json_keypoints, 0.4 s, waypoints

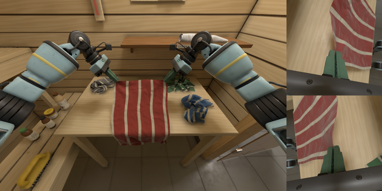R 645 -123 989, 1 55 -83, 100 0 2, 2. L 646 144 989, 2 -55 -84, -100 0 -2, 2. Base. Head 0 42. Camera 215 0 1263, 74 0 -67, 0 -100 0
{"right": {"points": [643.7, -189.6, 1088.5, 634.5, -123.1, 988.4, 656.2, -123.1, 988.8]}, "left": {"points": [643.8, 209.8, 1089.3, 635.1, 144.0, 988.7, 656.9, 144.1, 989.2]}, "base": [0.0, 0.0, 0.000], "head": [-0.002, 0.732]}

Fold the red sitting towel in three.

{"right": {"points": [661.5, -189.1, 1077.8, 659.4, -122.7, 977.4, 679.6, -122.6, 979.1]}, "left": {"points": [661.5, 210.0, 1078.7, 660.6, 144.0, 977.9, 680.5, 144.1, 979.7]}, "head": [-0.004, 0.732]}
